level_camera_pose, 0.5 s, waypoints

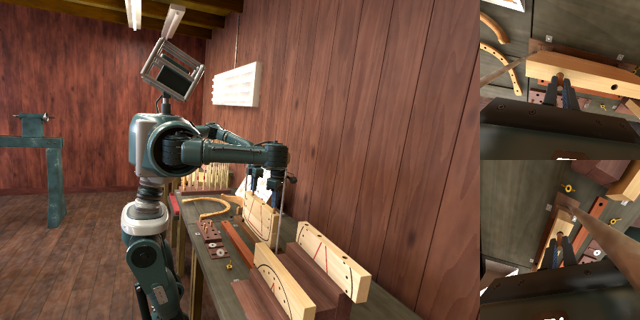R 193 407 1118, 1 100 0, -56 1 -83, 11. L 107 412 1346, 0 100 0, 35 0 -94, 11. Base. Camera 653, 2 19 98, 100 -8 0
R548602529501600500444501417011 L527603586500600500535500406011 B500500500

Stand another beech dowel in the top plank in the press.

R548605529501600500444501417000 L527605587500600500535500406000
